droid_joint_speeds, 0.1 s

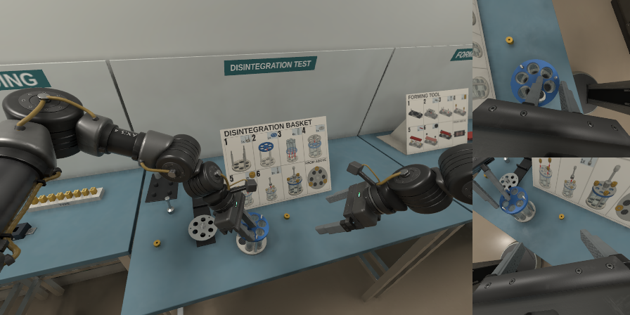R joints 97 58 -98 125 -49 0 -85, 495 -210 146, 28 55 -79, 89 -46 0, 110. L joints 102 21 -115 114 -32 5 -93, 453 -5 100, -5 -57 -82, -100 10 0, 32. Torso joints 753. Base. Camera 137 7 584, 80 7 -59, 9 -100 0

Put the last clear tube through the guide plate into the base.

[0.00, 0.00, 0.00, 0.01, 0.00, -0.01, 0.00, 0.00, 0.15, 0.05, 0.07, 0.04, -0.06, 0.13, 0.10, 0.65, 0.001, 0.000, 0.000, 0.00]
